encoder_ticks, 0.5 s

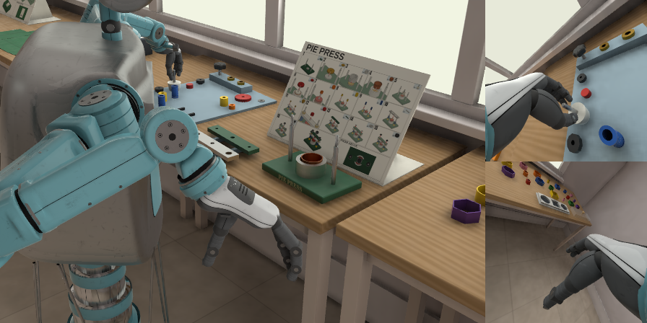R joints 114 128 -78 140 -95 81 -151, 271 -479 222, 0 0 -100, 96 -29 0, 96, tips 15 -12 123, 21 106 124, 4 106 125. L joints 85 106 -106 57 97 -27 18, 223 864 68, 4 8 -100, -47 -88 -9, 25, tips 15 -28 124, 23 -68 125, 6 -67 125. Torso joints 283. Base. Camera 153 -1137 710, 14 89 -44, 99 -15 1
3344,3503,1162,3641,965,2965,325,96,15,-12,123,21,106,124,4,106,125,3010,3251,846,2696,3156,1738,2249,25,15,-28,124,23,-68,125,6,-67,125,283,0,0,2048

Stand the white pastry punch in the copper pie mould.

3344,3503,1162,3641,965,2965,325,96,15,-12,123,21,106,124,4,106,125,3018,3236,805,2680,3185,1764,2240,27,15,-27,124,23,-68,125,6,-67,125,283,0,0,2048
